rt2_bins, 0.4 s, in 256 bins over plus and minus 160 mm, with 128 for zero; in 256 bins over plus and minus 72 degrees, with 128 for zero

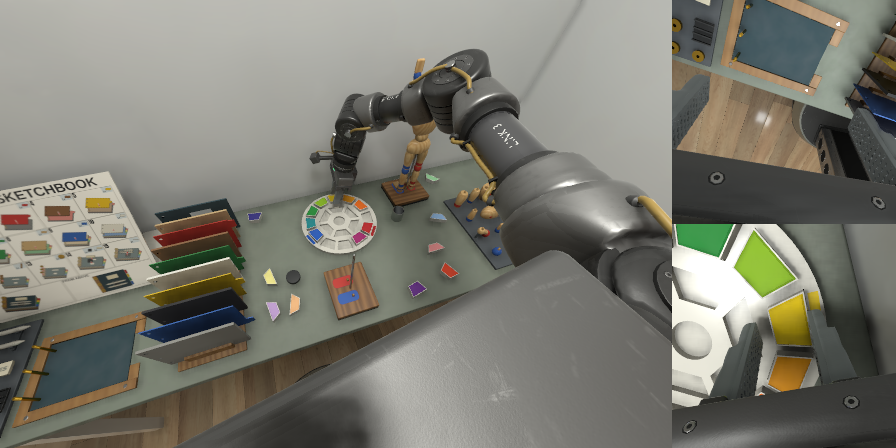R 633 -268 41, 5 19 -98, 97 -26 0, 37. L 456 440 309, 0 0 -100, 0 -100 0, 110. Base. Head -25 53. Camera 118 -31 640, 54 -25 -80, -42 -91 0

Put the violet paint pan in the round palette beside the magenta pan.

0 53 115 141 135 126 137 160 128 128 128 128 128 128 0 128 128 128 128 128
